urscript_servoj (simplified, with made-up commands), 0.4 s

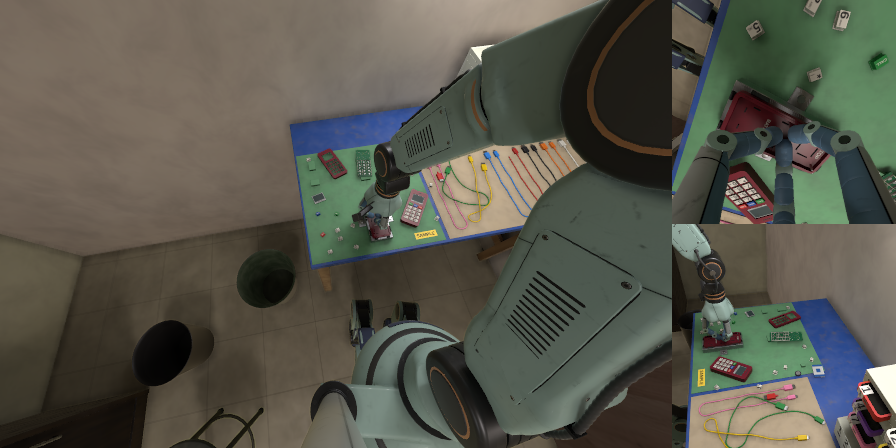R joints -17 14 129 -5 28 8, 325 110 29, 0 1 -100, 97 23 0, 5, tips 0 -10 142, 11 7 143, -7 4 141. Torso joints 217. Base. Camera 34 214 619, 41 2 -91, 5 -100 0
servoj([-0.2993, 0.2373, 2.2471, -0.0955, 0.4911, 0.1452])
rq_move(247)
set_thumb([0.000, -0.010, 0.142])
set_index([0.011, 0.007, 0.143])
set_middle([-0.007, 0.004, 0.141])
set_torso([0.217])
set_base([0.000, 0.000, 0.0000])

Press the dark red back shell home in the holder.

servoj([-0.2999, 0.1919, 2.2434, -0.0937, 0.5428, 0.1426])
rq_move(228)
set_thumb([0.000, -0.018, 0.146])
set_index([0.016, 0.010, 0.147])
set_middle([-0.015, 0.009, 0.146])
set_base([0.000, 0.000, -0.0003])
